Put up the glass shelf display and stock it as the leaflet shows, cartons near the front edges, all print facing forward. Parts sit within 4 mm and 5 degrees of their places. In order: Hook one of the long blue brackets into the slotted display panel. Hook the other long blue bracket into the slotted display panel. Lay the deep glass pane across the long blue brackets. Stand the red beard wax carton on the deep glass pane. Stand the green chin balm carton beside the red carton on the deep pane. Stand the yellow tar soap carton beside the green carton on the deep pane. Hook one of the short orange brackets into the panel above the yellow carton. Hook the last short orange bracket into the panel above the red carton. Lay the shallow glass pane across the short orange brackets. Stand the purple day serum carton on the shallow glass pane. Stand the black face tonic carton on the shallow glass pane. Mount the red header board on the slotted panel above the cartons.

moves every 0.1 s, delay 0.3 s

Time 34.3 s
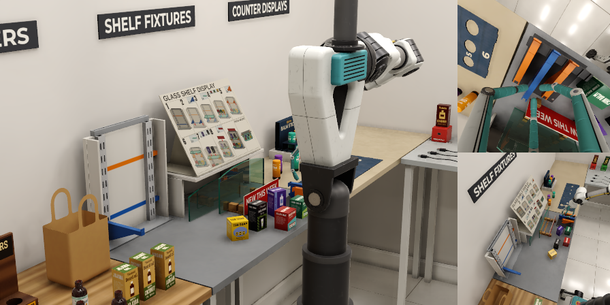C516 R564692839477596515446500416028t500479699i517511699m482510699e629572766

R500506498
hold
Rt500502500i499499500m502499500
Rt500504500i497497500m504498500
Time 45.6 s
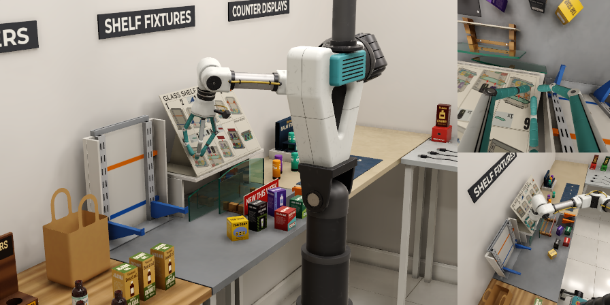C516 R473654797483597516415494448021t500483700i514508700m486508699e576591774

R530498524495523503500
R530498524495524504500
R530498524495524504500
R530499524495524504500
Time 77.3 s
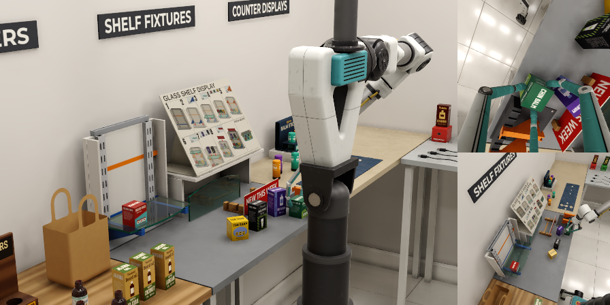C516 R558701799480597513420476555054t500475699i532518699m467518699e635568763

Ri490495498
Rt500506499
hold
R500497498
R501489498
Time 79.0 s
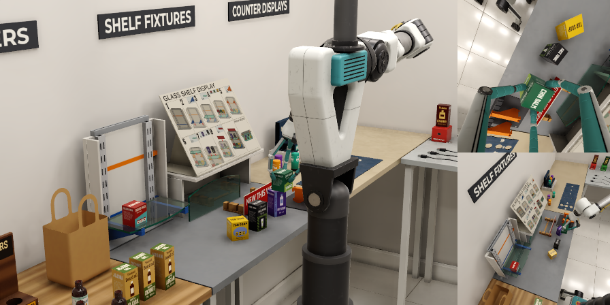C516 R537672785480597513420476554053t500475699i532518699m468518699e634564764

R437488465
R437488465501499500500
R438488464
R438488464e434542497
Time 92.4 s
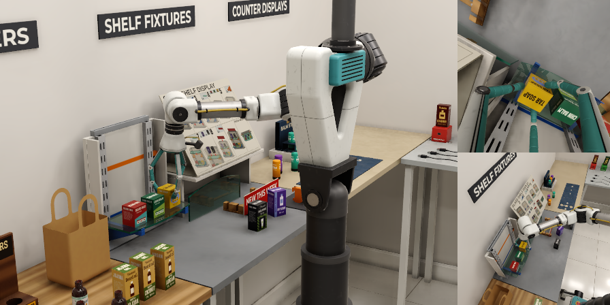C516 R449680772489599506447499415052t500471699i529518699m470517699e548606761

hold
hold
R500499498t500502500i494498499m506498499
Rt500501500i500501500m500499500
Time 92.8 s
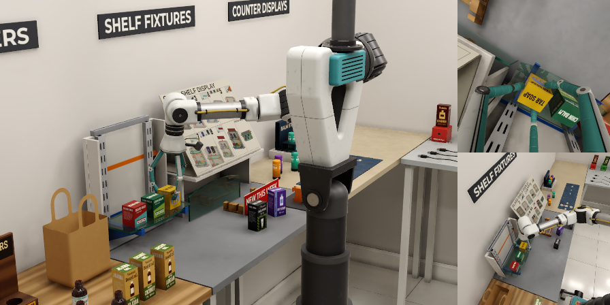C516 R449681772489599506447499415052t500471699i529517699m470518699e548606761

Rt500499500i501501500m499500500
Rt500498500i501501500m499501500
Rt500497500i501501500m498501500
Rt500497500i502501500m498502500
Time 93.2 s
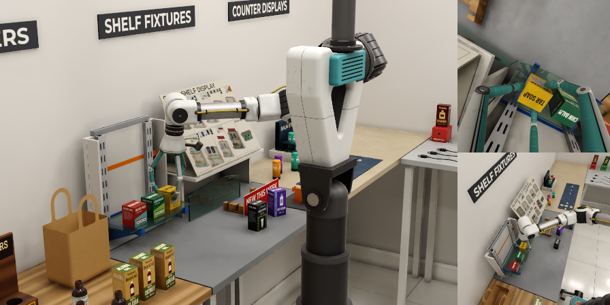C516 R449681772489599506447499415054t500471699i530518699m469518699e548606761

Rt500492500i505503500m495503500
Rt500492500m497502500
Ri502501500m499500500
hold
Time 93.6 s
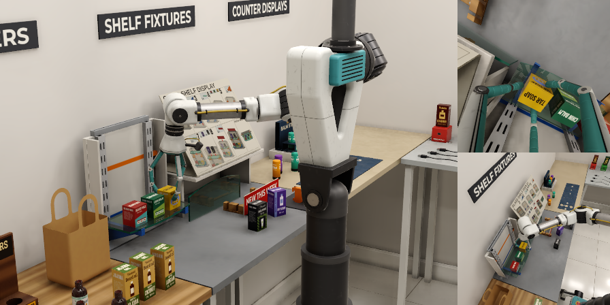C516 R449681772489599506447499415059t500467699i532519699m467519699e548606761

hold
hold
R501490499e499493504
R501481499
R503468501
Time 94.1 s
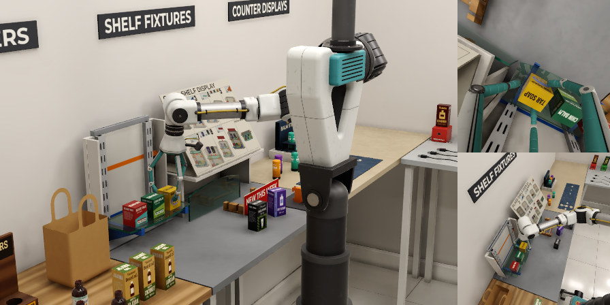C516 R449681772489599506447499415068t500460699i535521699m465520699e548606761

R508463503500501499500
R522465511
R538473519
R552483526500500500500
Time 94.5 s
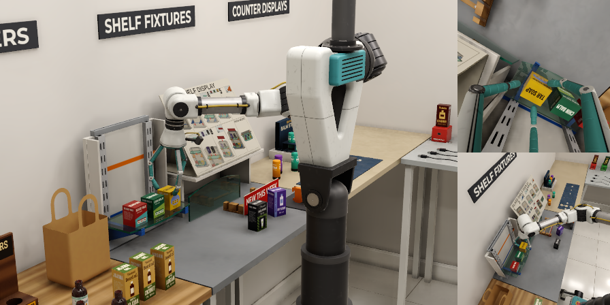C516 R450673773489599506447499415068t500460699i535521699m465520699e549602763

R559490529500500501500t500502500i498498500m502499500
R560496530501500503500t500508500i493495500m507496500
R560500530502500503500t500511500i490494500m510494500
R560503530503500504500t500511500i490494500m510494500
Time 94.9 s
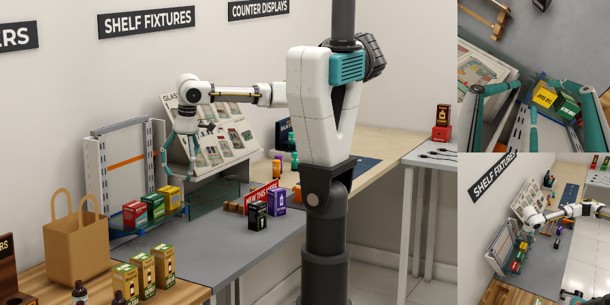C516 R464666781489599506446499416067t500460699i535520699m465520699e564599769

R561504530503500504500t500511500i490494500m510494500
R561504530503500504500t500501500i497498499m503498499
R561504530503500504500t500506499i492495498m508495498
R561504530503500504500t500503500i497499500m503498500
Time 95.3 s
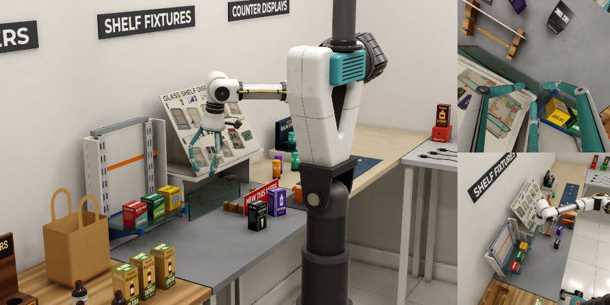C516 R483667792485598509446499416039t500474699i523513699m477513699e586596772

R561504530503500504500t500502500i497499500m503499500
R561504529503500504500t500505499i493496499m507496499
R560503530503500504500t500499501i501500501m500500501
R560504530503500504500t500503499i497498499m504498499
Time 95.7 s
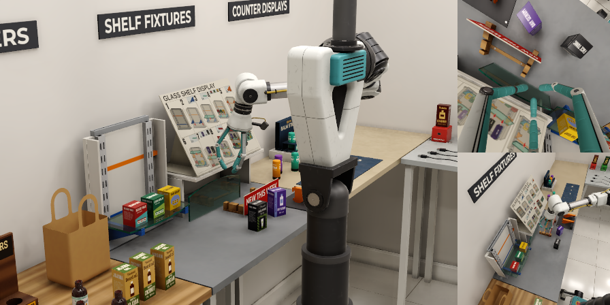C516 R504669802480597512446499416029t500479699i517510699m482510699e607589772

R561504530503500504500t500499501i504502501m496502501
R561504530503500504500
R561504530503500504500
R561504530504500504500
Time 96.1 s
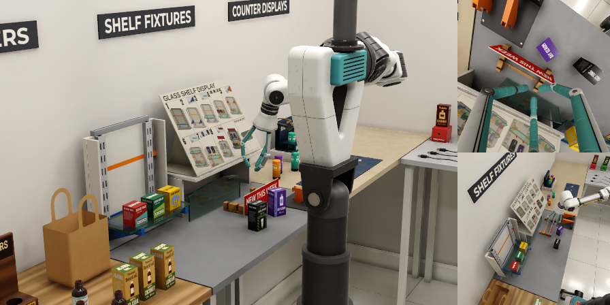C516 R523670813475596515446499416023t500481698i515509698m486508698e624577768

R561504530504500505500
R561503530503500505500
R561503530503500505500
R560504530503501504500
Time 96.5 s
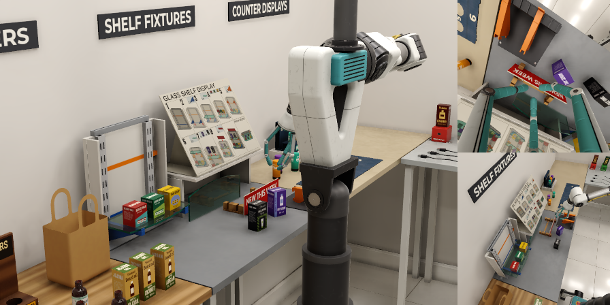C516 R543672824470594518447500415028t500480699i517510699m483510699e634564764

R559506530504501504500
R555512527503500503500
R548519524503500503500
R535530516502500502500
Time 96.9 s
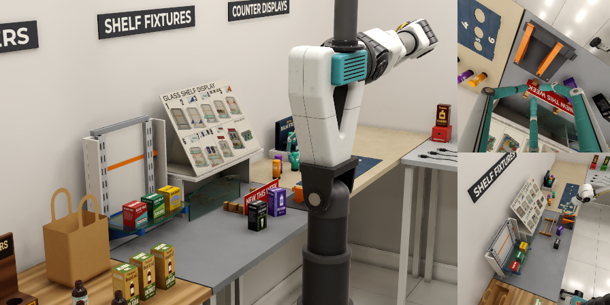C516 R563674835465591521446499416028t500480699i517510699m483510699e639556761

R522536510
R511535504
R505528500
R501516498
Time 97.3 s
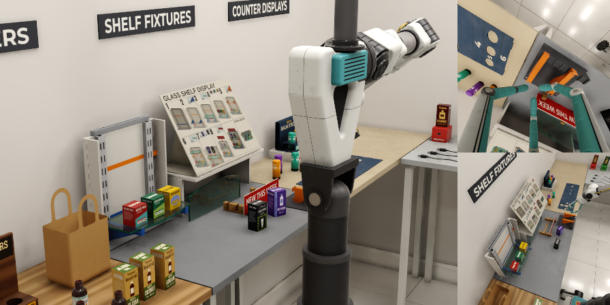C516 R576683842462590523446499416028t500480699i518510699m483510699e638559762

hold
hold
R499499498
hold
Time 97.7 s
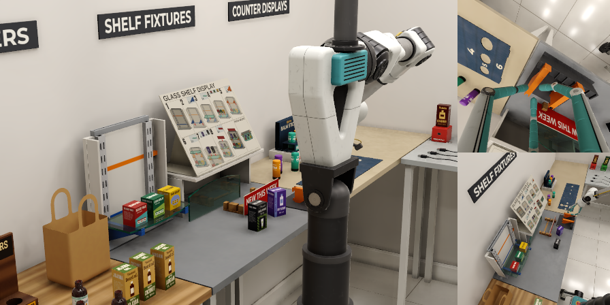C516 R577691843462590524446500416028t500480699i518510699m483510699e636563763

hold
R499506496501500500500
R499513495
R499519494
R499519496501500500500
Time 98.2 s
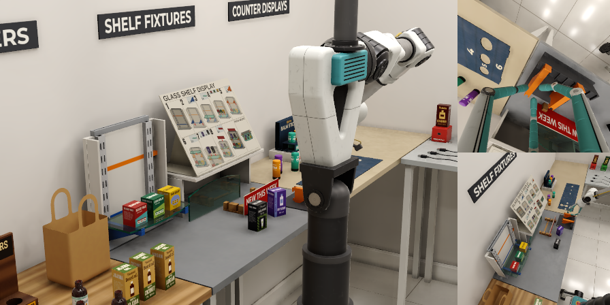C516 R577691843462590524446500416028t500480699i517510699m483510699e636564763

R499514497
hold
hold
Rt500502500i499499500m502499500
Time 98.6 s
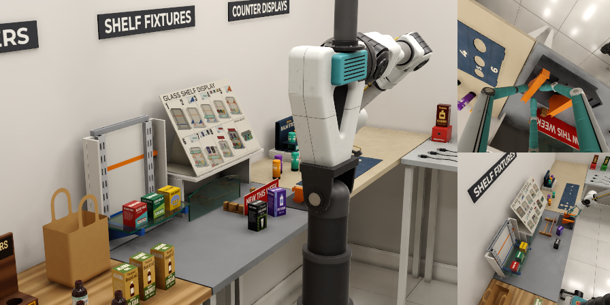C516 R577698842462589524447500415028t500480699i518510699m483510699e634568764

Rt500504500i497498500m504498500
Rt500504500
Rt500501500i497498500m504498500
Rt500499500i497498500m499500500
Ri497498500
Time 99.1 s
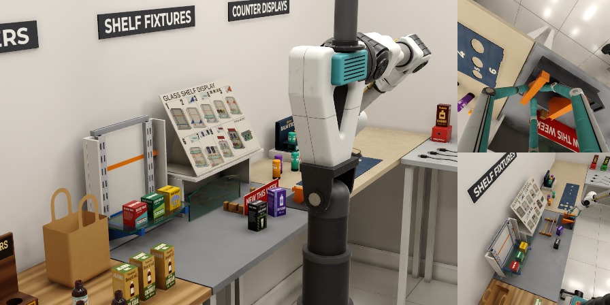C516 R577698842462589525446501416023t500482699i515509699m485509699e634569764

Rt500502500i500499500m501499500
Rt500507498i496497498m507495498
Rt500511496i491494496m513493496
Rt500512496i488492495m513492495
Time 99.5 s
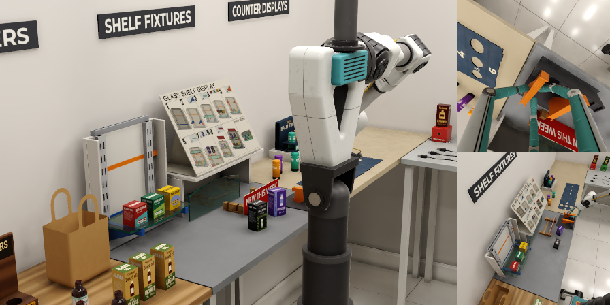C516 R577698842462589525446501416022t500481700i513508699m485509699e634569764

Ri491492496m508492496
Rt500512496i494491497m504491497
Rt500511497i496491498m502491498
hold
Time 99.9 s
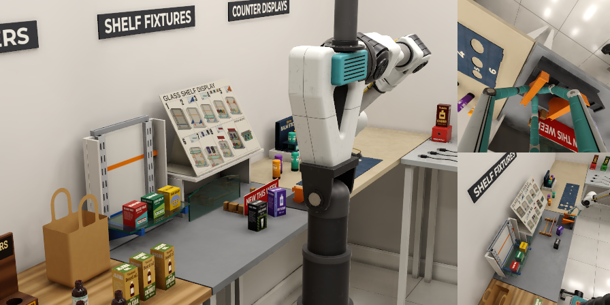C516 R577699842462589525446501416012t500484699i508507697m494507697e634569764

Ri493493497m507493497
hold
hold
R500489497
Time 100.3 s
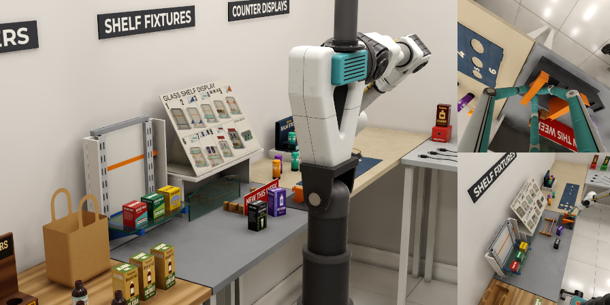C516 R577699842462589525446501416011t500483699i507507697m493507697e634569764

R499478497
R498461496
R494449493
R485443486e516468489
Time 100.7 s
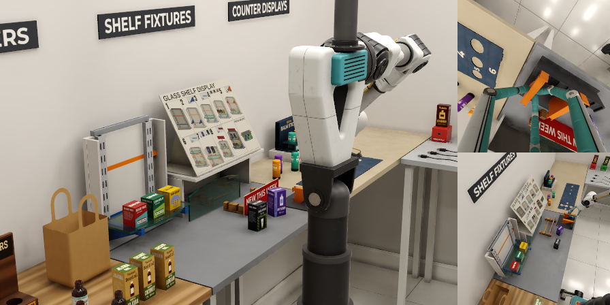C516 R577697842462589525447501415011t500483699i506507697m495507697e635567763

R474446477e514469488
R463457467501500500500e511477490
R455469460
R449478456
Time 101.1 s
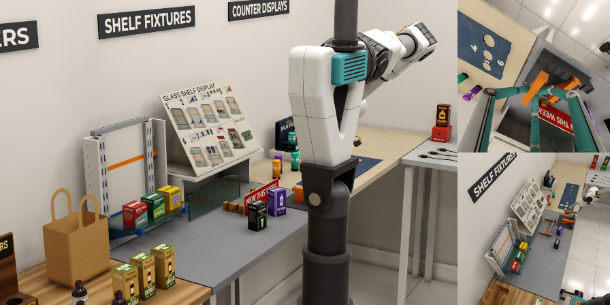C516 R574682840462589525446501416011t500483699i506507697m495507697e640555760

R446482455
R446484454501501501500
R446485454
R446486454
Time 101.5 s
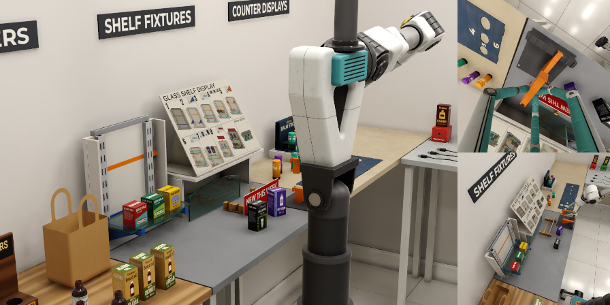C516 R560671828463589526446502416011t500483699i506507697m495507697e641551758

R446486454501500500500
R446486454
R447485455
R447485455
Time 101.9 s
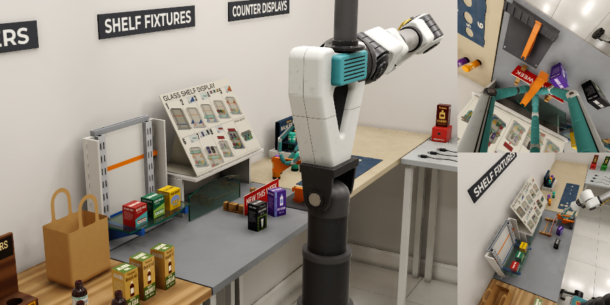C516 R542667813463589527446503416011t500483699i506507697m495507697e639556760

R447485455
R447485455501500501500
R447485455e468539513
R447485455501500500500e461542513
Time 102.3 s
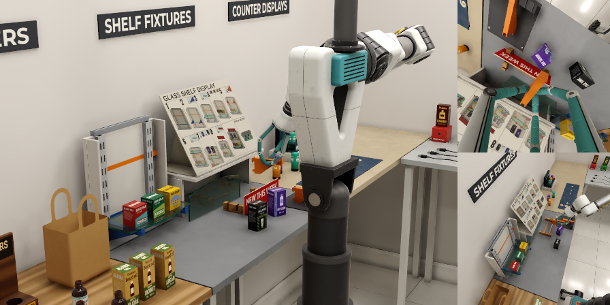C516 R524663799464589527446503416011t500483699i506507697m495507697e633566764

R446486455e454542513
R446487455e448542511
R445488456501500500500e443541508
R445489457
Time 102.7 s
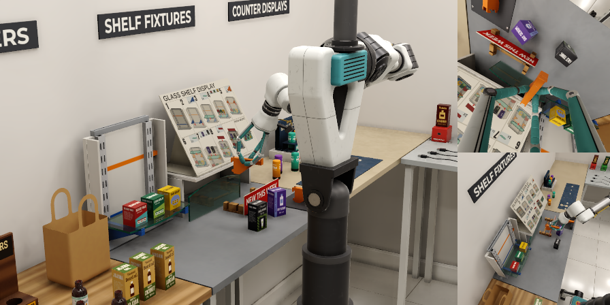C516 R507658784463589528446504416011t500483699i506507697m495507697e621581769

R445490457
R444491457
R443491458
R443493458
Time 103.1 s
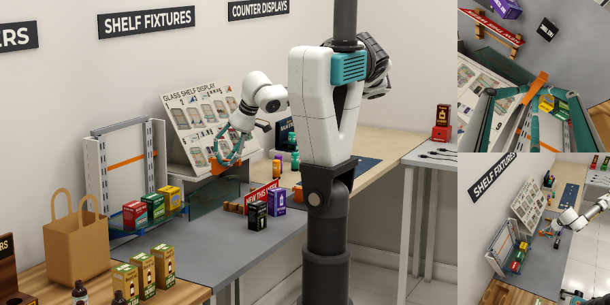C516 R488655770464589529446505416011t500483699i506507697m495507697e600595771

R443494459501500500500
R443494459
R442495460
R442496460e435506480
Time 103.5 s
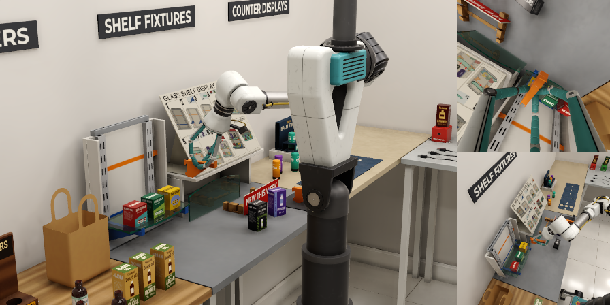C516 R469653756464589529446505416011t500483699i506507697m495507697e576605768

R442495460
R442495460
R443495461
R445497467
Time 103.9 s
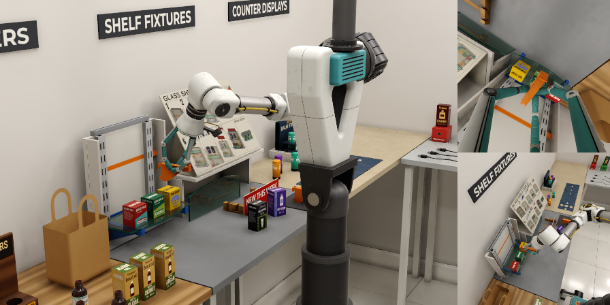C516 R450652744464589529445506416011t500483699i506507697m495507697e552608761

R449499475
R455502488
R461504498
R469505506m505492497
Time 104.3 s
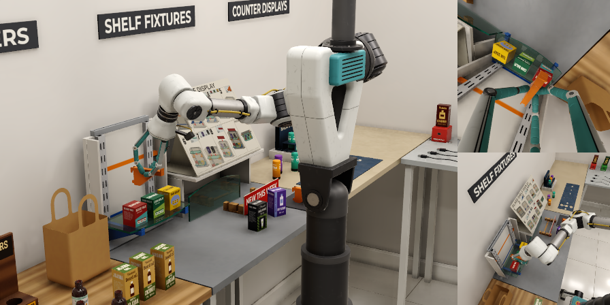C516 R431651732464589529445506416011t500483699i506507697m495507697e533607751

R477504509
R486502507
hold
hold
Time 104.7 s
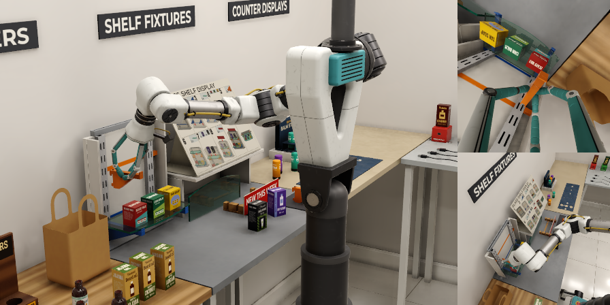C516 R418653731464589529445506416011t500483699i506507697m495507697e526605746

hold
hold
R499499499500501501500
R497499500500502501500
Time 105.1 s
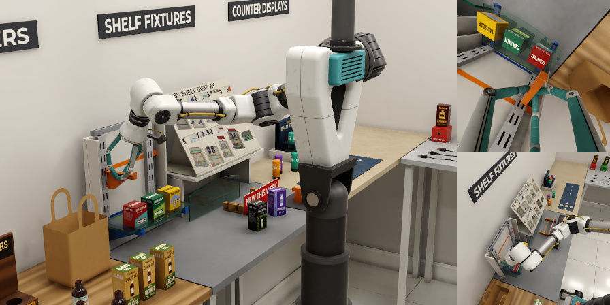C516 R415653733464588529446505416011t500483699i506507697m495507697e525605746

R496500501500503501500
R496500501500503501500
R496499501
R496499501
R496498501
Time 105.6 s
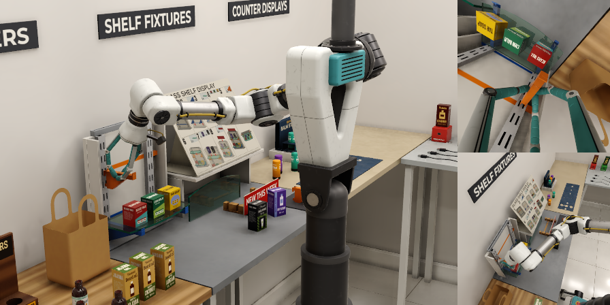C516 R414653733463588530444505418011t500483699i506507697m495507697e524605745

R496499501
R497499501
hold
hold
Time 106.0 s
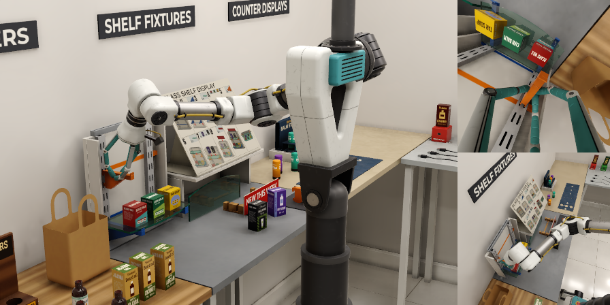C516 R413653734463588530443504418011t500483699i506507697m495507697e523605744

hold
R498499500
R497499501
R496499502
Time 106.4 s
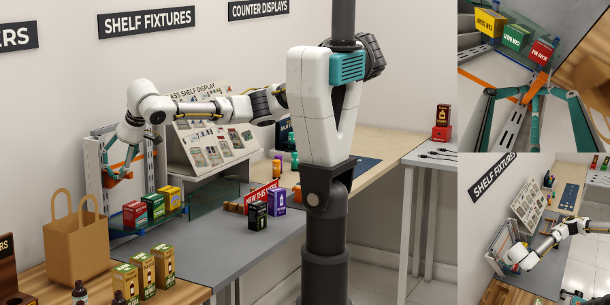C516 R412653735463588530443504418010t500483699i506507697m495507697e523605744

R495500502
R496503502
R497506501
R498508501m502492498
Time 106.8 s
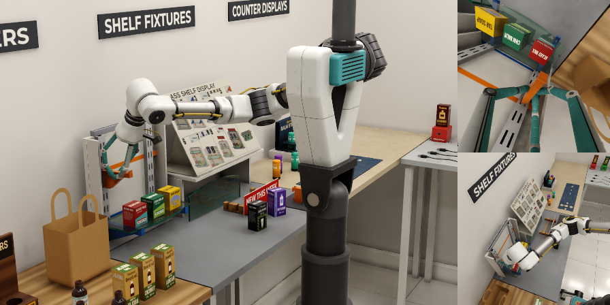C516 R412653735463588530443504418010t500483699i506507697m496507697e523604744

R499509500
hold
hold
R499502499
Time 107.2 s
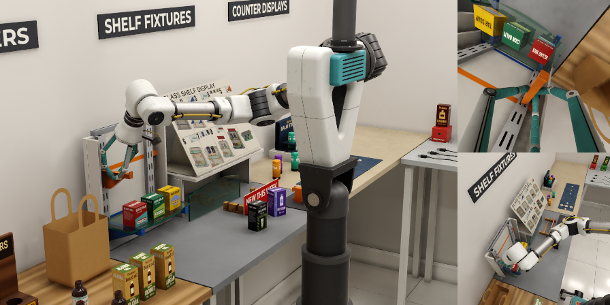C516 R411654735463588530443504418010t500483699i506507697m496507696e523605744

hold
hold
hold
R501497498
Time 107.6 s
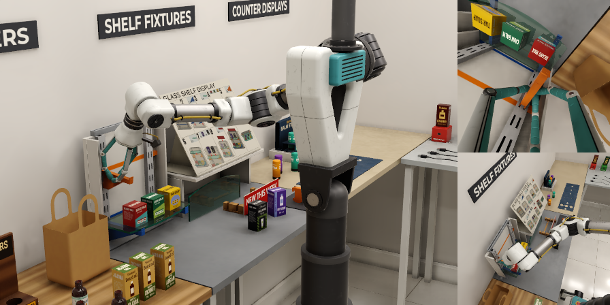C516 R411656736463588530442504418010t500483699i506507697m496507696e523605743

R502494497
R503492497m505493498
R504491496
R505493496
R506496495
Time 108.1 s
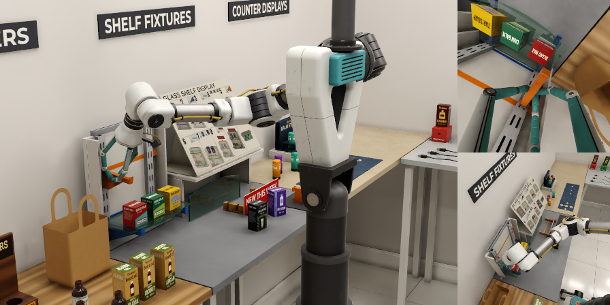C516 R411655735463588530443504418010t500483699i505507697m496507696e523605744

R507498494
R508499494
hold
hold
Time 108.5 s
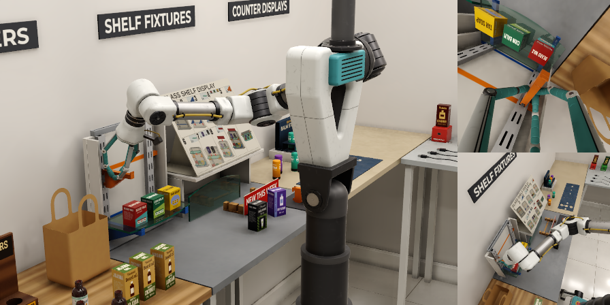C516 R413653734463588530443504418010t500483699i506507697m496507697e524605744

R501498498
hold
hold
R499499499
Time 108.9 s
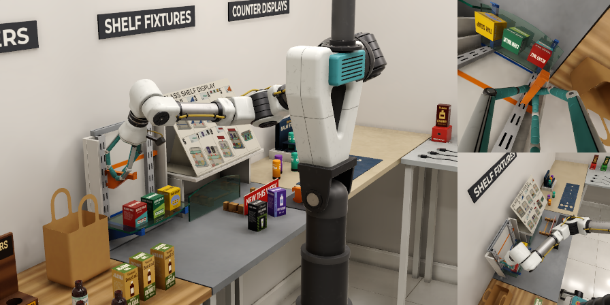C516 R414653733463588530443504418010t500483699i506507697m496507697e525606745

R498499501499501501500
R497500501498501502500
R496500502
R496500502498500501500
R496499502
R495498501
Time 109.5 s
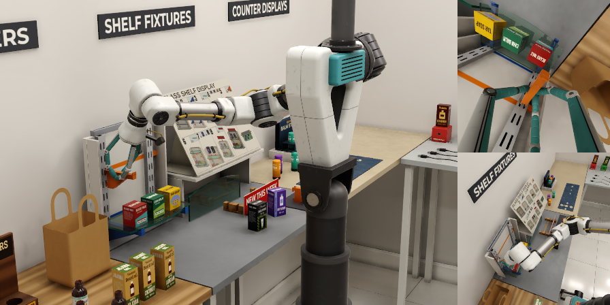C516 R414654734463588529442502419010t500483699i506507697m496507697e525606745

R496498501
R497498500
hold
hold
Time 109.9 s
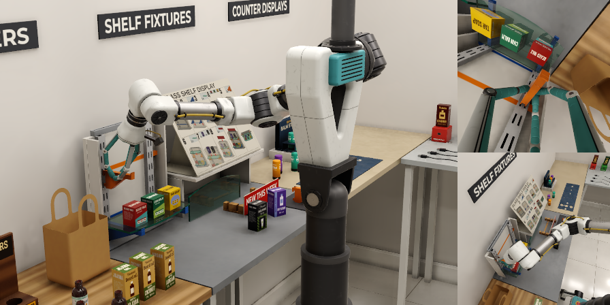C516 R412654735462588528442501419010t500483699i506507697m496507697e524606745

hold
R499499500
R497499501
R496499501
R496499502
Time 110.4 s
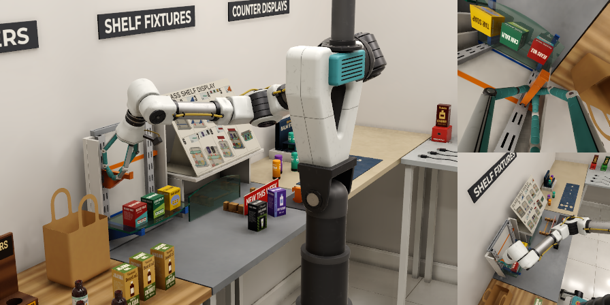C516 R411654735462588528442501419010t500483699i506507697m496507697e524605744

R497502502
R497505501
R498508501
R498509500
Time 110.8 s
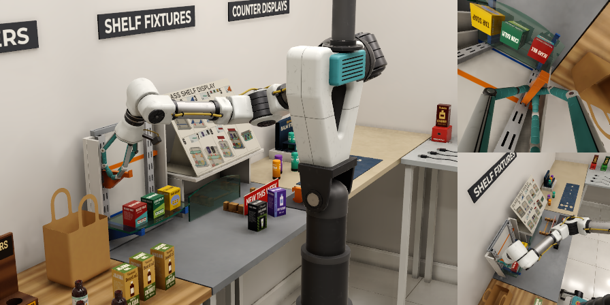C516 R411653736462588528442501419010t500483699i506507697m497507697e523605744

R499508500
Ri493494497m503492498
hold
hold
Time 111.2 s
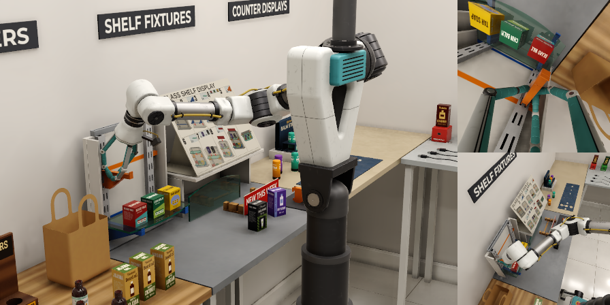C516 R410655736462588528442501419010t500483699i506507697m497507696e523606744

hold
R499498500
R500496499
R501493499
R503492498
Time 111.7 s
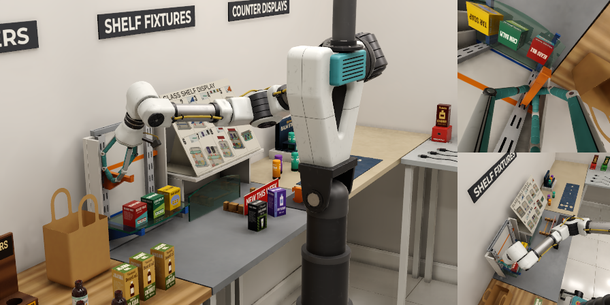C516 R411656736462588528442501419010t500483699i506507697m497507696e523606744

R505494497
R507496495
R508498494
R508498493
